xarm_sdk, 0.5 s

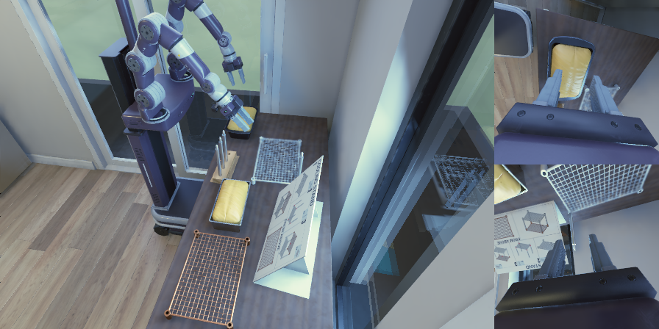R 510 -267 1135, 67 -12 -74, 16 99 -1, 42. L 385 159 1094, 28 -7 -96, 96 2 28, 49. Base. Camera 691 -1231 1851, -14 71 -69, 98 17 -2
right.set_servo_cartesian([509.7, -266.5, 1134.8, -179.6, 42.7, 170.8])
right.set_gripper_position(383)
left.set_servo_cartesian([385.0, 159.3, 1093.5, 163.5, 4.1, 89.8])
left.set_gripper_position(443)
base.move(0.0, 0.0, 0.0)

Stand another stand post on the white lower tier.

right.set_servo_cartesian([392.8, -225.9, 1115.0, -179.8, 41.5, 169.7])
left.set_servo_cartesian([384.3, 159.4, 1093.9, 163.4, 4.1, 89.8])
base.move(0.0, 0.3, 0.0)
